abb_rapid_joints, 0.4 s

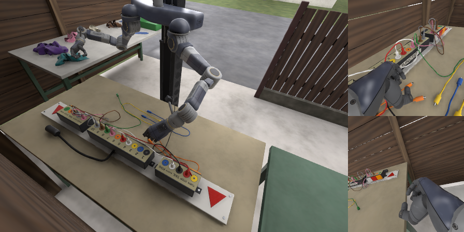R joints 98 50 -58 78 104 -89 -5, 398 -430 922, 8 82 -57, 100 -9 0, 11, tips 18 28 106, 18 65 108, 7 43 75, -10 41 66, -22 39 59. L joints 74 71 -83 59 113 -69 -33, 509 416 845, -14 -44 -89, -96 29 0, 11, tips 17 -28 106, 17 -66 108, 7 -44 74, -10 -40 66, -21 -39 60. Torso joints 516. Base. Camera 866 806 1482, -58 -43 -70, -64 77 6
T_ROB_R: MoveAbsJ [97.6,50.3,-58.2,77.6,103.8,-88.5,-5.2], vmax, fine, tool0;
T_ROB_R: g_MoveTo 11.0;
T_ROB_R: Set_thumb [17.8,28.4,105.8];
T_ROB_R: Set_index [17.5,65.5,107.5];
T_ROB_R: Set_middle [6.6,43.3,74.6];
T_ROB_R: Set_ring [-9.9,40.6,66.0];
T_ROB_R: Set_little [-21.9,39.1,59.1];
T_ROB_L: MoveAbsJ [74.3,71.4,-83.5,58.9,113.4,-69.2,-33.4], vmax, fine, tool0;
T_ROB_L: g_MoveTo 11.2;
T_ROB_L: Set_thumb [17.2,-28.4,106.3];
T_ROB_L: Set_index [17.4,-65.6,107.8];
T_ROB_L: Set_middle [6.6,-43.7,73.7];
T_ROB_L: Set_ring [-9.8,-40.3,66.3];
T_ROB_L: Set_little [-21.0,-38.9,59.6];
Set_torso [516.4];
Set_base [0.0,0.0,0.0];

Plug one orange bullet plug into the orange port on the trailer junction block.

T_ROB_R: MoveAbsJ [97.6,50.2,-58.2,77.6,103.8,-88.5,-5.3], vmax, fine, tool0;
T_ROB_R: g_MoveTo 11.3;
T_ROB_R: Set_thumb [17.7,28.3,105.8];
T_ROB_R: Set_index [17.5,65.4,107.5];
T_ROB_R: Set_middle [6.6,43.3,74.8];
T_ROB_R: Set_ring [-9.9,40.7,65.8];
T_ROB_R: Set_little [-21.7,39.1,59.1];
T_ROB_L: MoveAbsJ [73.5,68.1,-84.6,56.0,112.5,-67.2,-37.1], vmax, fine, tool0;
T_ROB_L: g_MoveTo 11.4;
T_ROB_L: Set_thumb [16.9,-28.5,106.1];
T_ROB_L: Set_index [16.9,-65.9,107.6];
T_ROB_L: Set_middle [6.6,-44.0,73.5];
T_ROB_L: Set_ring [-9.9,-40.5,66.3];
T_ROB_L: Set_little [-20.7,-38.8,59.6];
Set_base [0.0,0.2,0.0];
